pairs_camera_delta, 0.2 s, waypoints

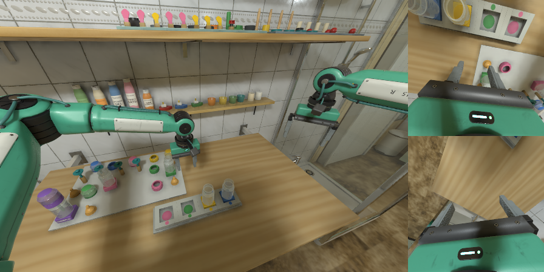R 377 8 516, 0 83 55, -87 -27 41, 110. L -75 129 592, 0 83 55, -95 17 -25, 58. Base. Camera 1459, 0 -83 -55

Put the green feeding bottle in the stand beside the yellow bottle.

R: position x=+0 y=+0 z=+0 | L: position x=-70 y=-33 z=+50 rotation rx=+1.0 ry=+0.8 rz=+0.3 | base forward=+1 left=+0 turn_left=+0.0
